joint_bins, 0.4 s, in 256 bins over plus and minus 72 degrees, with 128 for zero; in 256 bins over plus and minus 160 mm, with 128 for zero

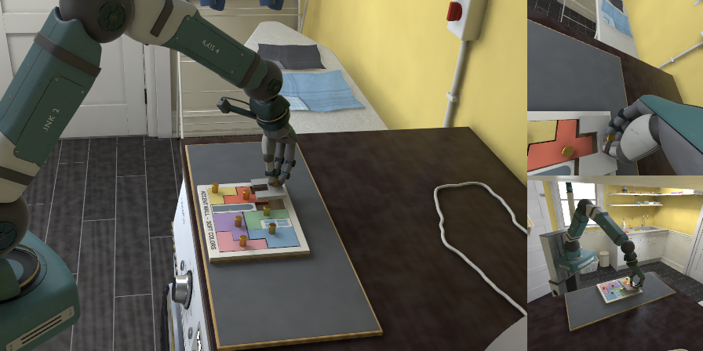R joints 10 29 98 31 -18, 610 -90 1107, -26 -15 -95, 96 9 -27, 7, tips 15 35 124, 24 58 125, 6 57 125. Torso joints 759. Base. Camera -264 -775 1809, 65 54 -53, 66 -75 5

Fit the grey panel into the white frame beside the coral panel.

128 128 128 128 127 0 127 127 129 128 128 128 128 129 128 128 128 128 128
